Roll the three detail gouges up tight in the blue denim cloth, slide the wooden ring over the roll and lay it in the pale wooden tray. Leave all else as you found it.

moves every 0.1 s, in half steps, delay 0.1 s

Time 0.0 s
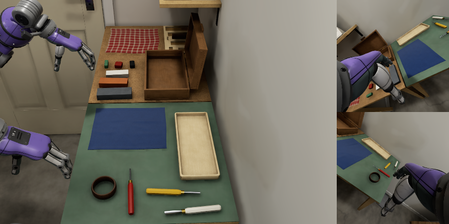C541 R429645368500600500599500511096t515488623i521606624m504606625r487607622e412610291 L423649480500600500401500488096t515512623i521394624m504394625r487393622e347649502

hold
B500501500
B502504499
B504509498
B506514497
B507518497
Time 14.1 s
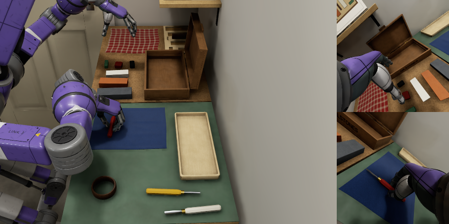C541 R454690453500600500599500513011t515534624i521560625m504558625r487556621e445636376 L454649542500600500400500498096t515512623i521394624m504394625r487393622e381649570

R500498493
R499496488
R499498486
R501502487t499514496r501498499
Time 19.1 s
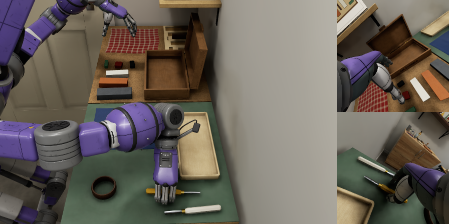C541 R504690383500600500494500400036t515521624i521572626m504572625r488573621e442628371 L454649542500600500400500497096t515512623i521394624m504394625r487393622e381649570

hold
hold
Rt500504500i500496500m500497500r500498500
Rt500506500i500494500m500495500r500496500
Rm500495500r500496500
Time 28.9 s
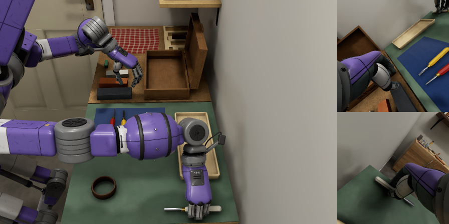C541 R524690371500600500510500400012t516534625i521561626m504560625r487559622e447637384 L466672492499600495401500513032t515476624i521430625m504430625r488429622e413667553

R500490500t500515495m500495498
R500468500
R496448508500496500500i499490497
R490436520500490500500
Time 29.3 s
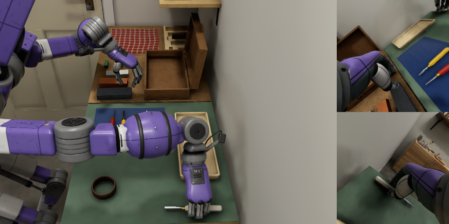C541 R524688371500600500510500400011t516535625i521561626m504560625r487558622e447636384 L466672492499600495401500513032t515476624i521430625m504430625r488429622e413667553

R478446538500480500500
R464472560500468500500
R452494577500460500500e475456444
R447500587500456500500
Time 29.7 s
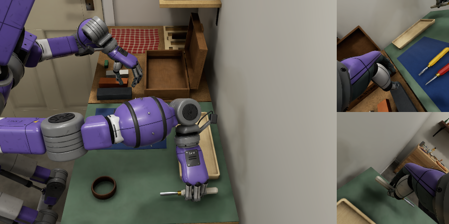C541 R520678378500600500523500403011t516535625i520561626m504560625r487558622e443627376 L466672492499600495401500513032t515476624i521430625m504430625r488429622e413667553

R447502590501454502500
R446504593501452502500
R448502589501454502500
R445502591501452502500
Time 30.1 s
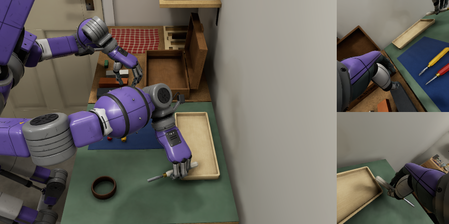C541 R508678399501600500558499418011t516535625i520561626m504560625r487558622e438620368 L466672492499600495401500513032t515476624i521430625m504430625r488429622e413666553

R447502590501452502500
R447504590501454502500
R448504592501454502500e499486513
R448502592500452500500
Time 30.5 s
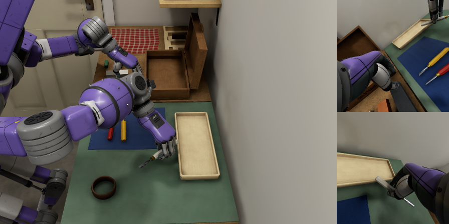C541 R498679416500600500579500439011t516535625i520561626m504560625r487558622e438618368 L466672492499600495401500513032t515476624i521430625m504430625r488429622e413666553

R447500590500452500500
R445502591501452502500
R448502589501454502500
R448502592501452502500
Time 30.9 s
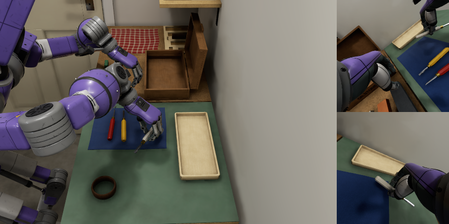C541 R487679435500600500595499469011t516535625i520561626m504560625r487558622e438616372 L466672492499600495401500513032t515476624i521430625m504430625r488429622e414667553

R448504589501454502500t499515495m500496499r501497499
R449510583500456500500e510500537
R457520570500464500500e510504535
R478538541501480502500e511516522
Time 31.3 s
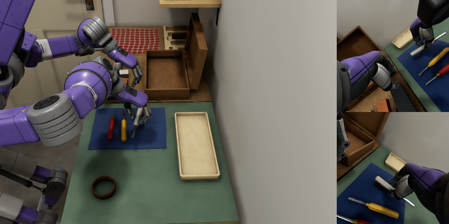C541 R476680454500600499600500503011t516535625i520561626m504560625r488558622e441616380 L466672492499600495401500513032t515476624i521430625m504430625r488429622e414667553

R492548516501492502500
R498544504
R500526500
R499514498502500499500
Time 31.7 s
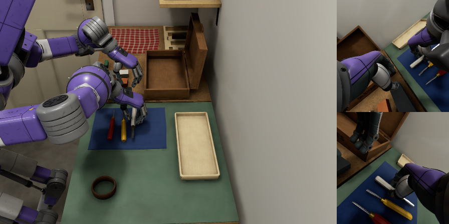C541 R473688460500600500599500512011t516535625i520561626m504560625r488558622e443620384 L466672492499600495401500513032t515476624i521430625m504430625r488429622e414667553

hold
hold
hold
Rt499509497i500494498m500498499r500499500
Rt500501500i500499500m500499500r500499500
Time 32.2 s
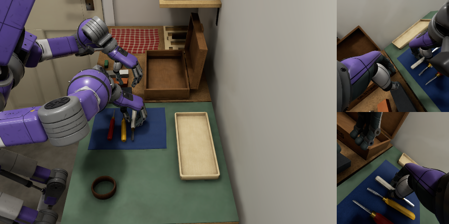C541 R473690460500600500599500513011t516535625i520561626m504560625r488558622e443621383 L466672492499600495401500513032t515476624i521430625m504430625r488429622e414667553

Rt500499500i500501500m500501500r500501500
Rt500499500i500502500m500502500r500502500
Rt500499500i500502500m500503500r500503500
Rt500498500i500503500m500503500r500503500
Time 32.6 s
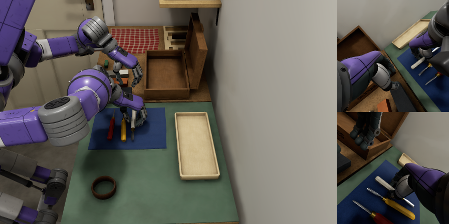C541 R473690460500600500599500512015t516532625i520563626m504561626r488559622e443621383 L466672492499600495401500513032t515476624i521430625m504430625r488429622e414667553

Rt500495500i500504500m500504500r500506500
Ri500503500
Rr500504500
Rt499499500
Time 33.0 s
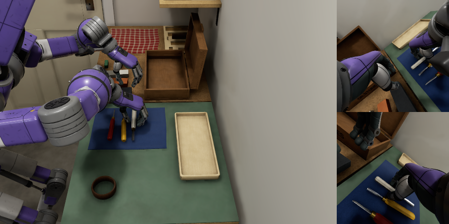C541 R473690460500600500599500512023t516528625i520566626m504565626r488565622e443621383 L466672492499600495401500513032t515476624i521430625m504430625r488429622e414667553

hold
Ri501499500
R500494500
R500476500
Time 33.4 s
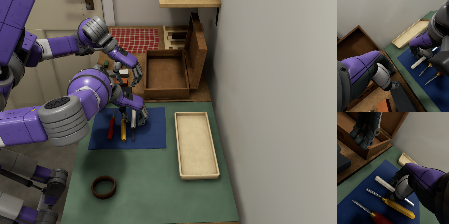C541 R473690460500600500599500512024t515527625i521566626m504566626r488566622e443621383 L466672492499600495401500513032t515476624i521430625m504430625r488429622e414667553

R498458497
R492446486
R479452468501498502500 L498502494e502494499
R463476448504498502500 L492506481e501488504
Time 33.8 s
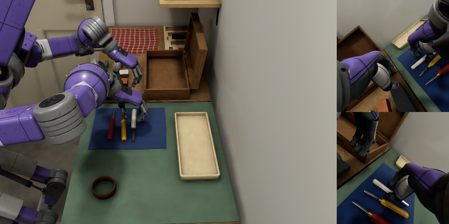C541 R472682458500600500599500512023t515527625i521565626m504566626r488566622e441617381 L466672492499600495401500513032t515476624i521430625m504430625r488429622e414667553

R451498429506498501500 L484514465e509490496
R446510425506496501500 L477522448e522502482
R451510432 L473526435e531498475
R461508446501498502500 L470528431e534488475
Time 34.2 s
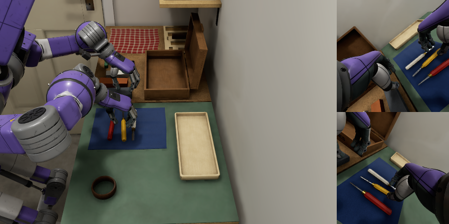C541 R463680446500600504599500515023t515527625i521565626m504566626r488566622e436616366 L463675485499600495401500513032t515476624i521430625m504430625r488429622e416665551

R475504466501498502500 L473524438e533484474
R488502484 L480520452e527490476
L487514468e518492484
L494506485e510494493
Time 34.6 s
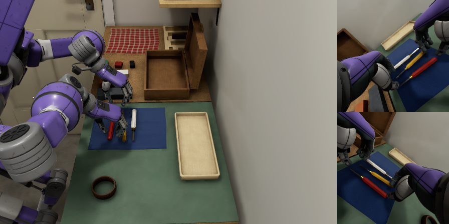C541 R457681438499600505599500516023t515527625i521565626m504566626r488566622e431617357 L457680472499600495401500512032t515476624i521430625m504430625r488429622e422663546

hold
hold
hold
B497500500
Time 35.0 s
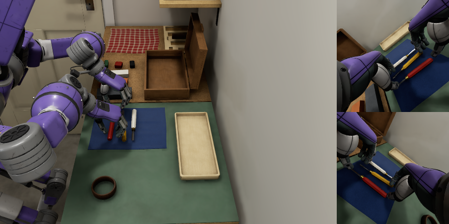C541 R457681438499600505599500516023t515527625i521565626m504566626r488566622e431617357 L456681470499600495401500513032t515476624i521430625m504430625r488429622e424662545

B487500500
B473500501
B463500501
R493496500 B465500501
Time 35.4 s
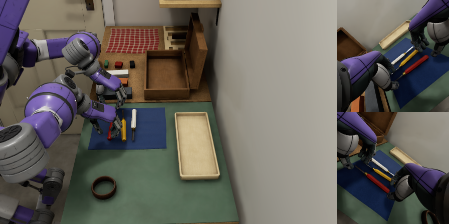C541 R450681438499600505599500516023t515527625i521565626m504566626r488566622e426617357 L450681470499600495401500512032t515476624i521430625m504430625r488429622e418662545

B478500501
hold
hold
hold
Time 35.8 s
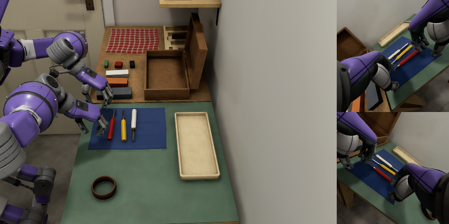C541 R442681438499600505599500516023t515527625i521565626m504566626r488566622e416617357 L441681470499600495401500512032t515476624i521430625m504430625r488429622e408662545

hold
hold
hold
R500502500t500502500i500499500m500499500r500499500 L500502500
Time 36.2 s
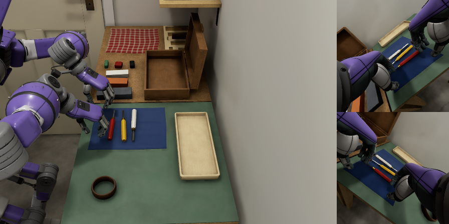C541 R442681438499600505599500516023t515527625i521565626m504566626r488566622e417617357 L441681470499600495401500512032t515476624i521430625m504430625r488429622e408662545

R500514500t500496500i500505500m500505500r500505500 L500514500
R500528500 L498530501
R500538500 L498540501500498500500
R500540500 L497540500
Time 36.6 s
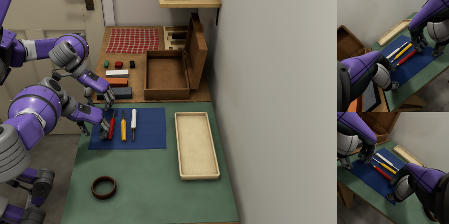C541 R442685438499600505599500516030t515524625i521569626m504570626r488570622e418619357 L441685470499600495401500512032t515476624i521430625m504430625r488429622e407664546

R499532498 L499532498
R499522498 L500522500
R500510500 L500512500
R500506500t500500499
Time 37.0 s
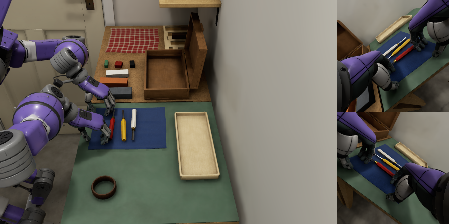C541 R442690438499600505599500516032t515523625i521570626m504570625r488571622e419623357 L441690470500600495401500511031t515476624i521430625m504430624r488429622e405668546

Lm500500501
Ri499500499
Rt500504500i500496499m500498500r500497500 Lt500497500i500501500m500501501r500503500
Ri500494499m500496500r500494500 Lt500495500i500504500m500503501r500505500
Ri500496500 Lm500504501r500505500
Rt500504500i500497500m500496500r500494500 Lt500494500r500505500
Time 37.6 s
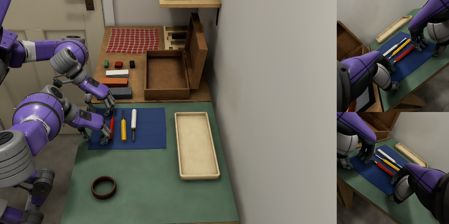C541 R442691438500600505599499516027t515526624i521567625m504569625r488568622e419623358 L441690470500600495401501511030t515476625i521431625m504431625r488431622e405668546

Rt500504500i500497501m500496501r500494500 Lt500494500i500504501m500504501r500505500
Rt500505500r500494500 Lt500494500m500504501r500505500
Rt500505500i500496500m500496500r500494500 Lt500493499i500505500m500505500r500505500
Rt500505500i500494500m500495500r500494500 Lt500493499i500507499m500505500r500505500
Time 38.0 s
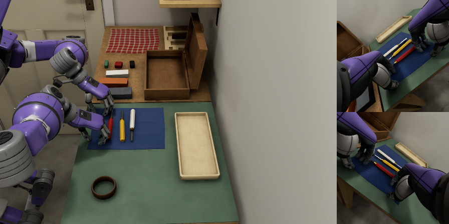C541 R442690438500600505599499516019t515529624i521563626m504565625r488561622e419623358 L441690470500600495401501511021t515472625i521435626m504435625r488438622e405668546

Rt500505500i500494500r500494500 L498508501t500494499i500507499m500505500r500505500
Rt500505500i500495500m500496501r500494500 Lt500496500i500505500m500504500r500505500
Rt500505500i500494500m500496501r500494500 Lt500496500i500505500m500504500r500505500
Rt500505500i500494500m500496501r500494499 Lt500496500i500505500m500504501r500505500
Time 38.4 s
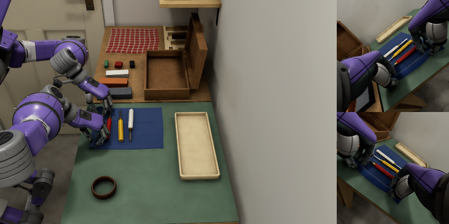C541 R442690438500600505599499516009t515535625i521557626m504560625r488554622e419623358 L441690470500600494401501512009t515465624i521442625m504441625r488444622e405668546

Rt500506499i500493499m500495500r500495499 Lt500495500i500506500r500505500
Rt500507499i500492498m500494500 Lt500494500i500506500m500504501r500506500
Rt500506500 Lt500494499i500506499m499504500
Rt500503499i499497499m500499500 Lt500493499i500506498m499505500
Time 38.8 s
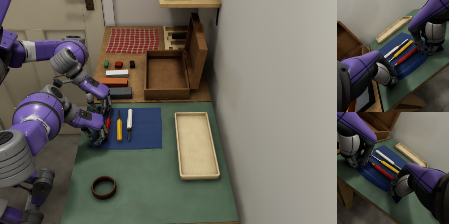C541 R442690438500600505599499516001t515538625i522552626m504555625r488548621e419623358 L441690470500600494401501512001t515462625i521447626m505446625r487450622e405668546

Rt500510497i499493498m500498499 Lt500494500i500504499m500505500
Rt501515494i498489496m500496498 Lt500497499i499502499m500505500
Rt501518493i499487495 Lt501493498i499505499m500501500
Lt501486495i499509497m500503498
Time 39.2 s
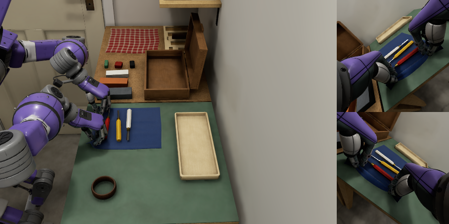C541 R442690438500600505599500516000t515539625i522552626m504552625r488547621e419623358 L441690470500600494401501512000t515462626i522448626m504449626r488453622e405668546

Lt502480493i499511496m501504498
Lt502479493
R502504499 L501506502
R504492499 L504494502
R510478500 L508482501
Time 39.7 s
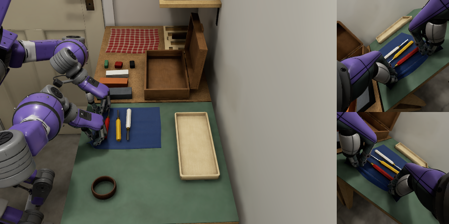C541 R442690438499600505599500516000t515541624i524551626m504551625r488547621e419623357 L441690470500600495401500512000t515461626i522449626m505450626r488453622e405667546

R522470499 L520472500
R530470501 L530472501
R534482500e496490498 L536482501
R537494500e500498500 L538494502
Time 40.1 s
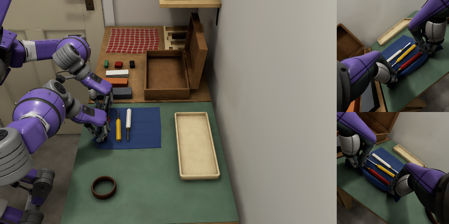C541 R446685438499600505599500516000t515541624i524551626m504551625r488547621e418621357 L445685470499600495401500511000t515461626i522448626m505450626r488453622e408665545

R536504501e504502505 L536502501
R530508501 L528508502
R517506500 L517506503
hold
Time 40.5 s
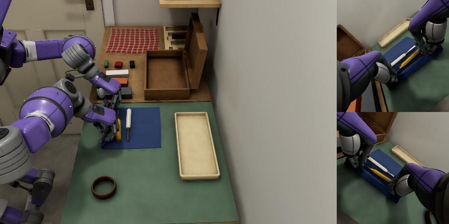C541 R453685438499600505599500516000t515541624i524551626m504551625r488547621e419621358 L452685470499600495401500511000t515461626i522448626m505450626r488453622e409665544

hold
hold
R503500500t502513495i497491496m500499499r500502501 L503500500t501484494i499509497m500502498r500498500
R504500499t501501498i498502499m500507500r499509501 L504500499t500496497i499498499m499493499r499490501
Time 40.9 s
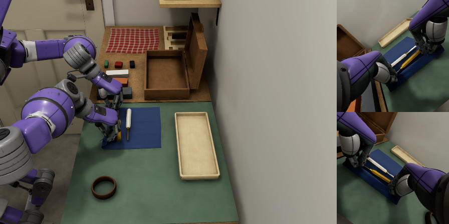C541 R454686438499600505599500516000t515541624i524551626m504551625r488547621e419621358 L453686471499600495401500511000t515461626i522448626m505450626r488453622e409665544

R507500500t500487500i498513501m500512500r499518501 L504500499t500510499i499486500m499484500r499480500
Rt501482501i499517500m500517501r500520500 L506500501t500516499i499482500m500485500r500479500
R506500501t501481501i498517500m500514501 L506500501t500517499i500482498m500487500
R508500501t500490501i499509499m500508501r501508499 L510500500t500510500i500490499m500493500
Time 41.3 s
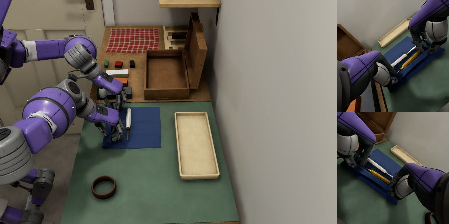C541 R455686438499600505599500516015t515532624i522562627m504563625r487563622e419621358 L454686471499600495401500511015t515468624i521439626m504437625r487436622e409665543

R523500501t500497500 L524500500t500503500
R543500501 L543500501
R558496502 L558496502m500499500e513490488
R567490504 L568490502e518486484
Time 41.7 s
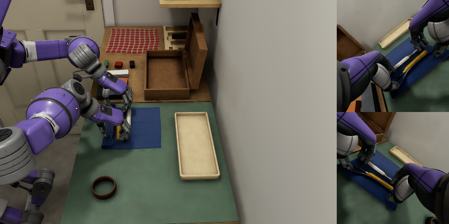C541 R460686438499600505599500516033t515523625i521571626m504570626r488570621e420622359 L459686471499600495401500511033t515477624i521429625m504430625r487429622e410665542

R574482503 L573482502e524484478
R578480503 L576480502e526484471
R583484502 L583484502e527486468
R586494502 L586494502e525490467
